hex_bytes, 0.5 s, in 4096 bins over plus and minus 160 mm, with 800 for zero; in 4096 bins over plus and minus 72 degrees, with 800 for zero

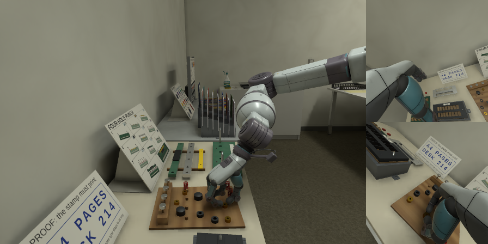R 112 466 660, 0 100 0, -98 0 -21, 2, tips 24 40 133, 27 72 135, 8 55 87. L 111 -110 402, 0 100 0, 98 0 20, 119, tips 22 14 152, 30 -130 154, 6 -130 154. Camera 479, -1 26 96, 100 4 0

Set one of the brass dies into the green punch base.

6567735077FE80081CFFF80A8217F78067E97F88018007E5800800800800800800000800800800800800800800800800
